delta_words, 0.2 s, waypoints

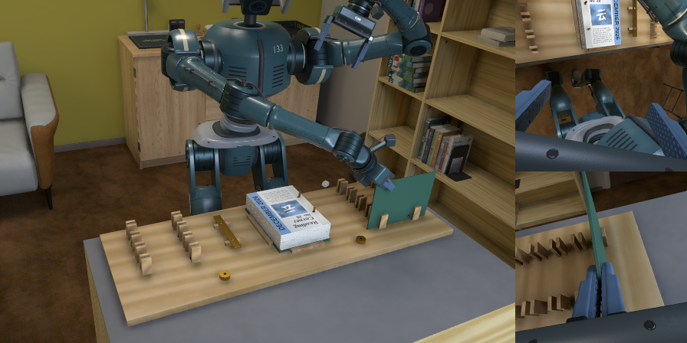R 392 632 1119, 68 66 32, 43 -1 -90, 4. L 239 341 1311, -36 90 -24, -92 -38 -9, 110. Base. Camera 1609, 3 48 88, 100 -6 0

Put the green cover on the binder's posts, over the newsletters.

R left 10 up 14 near 4 tipaway 0 close 3 L right 0 B500500500
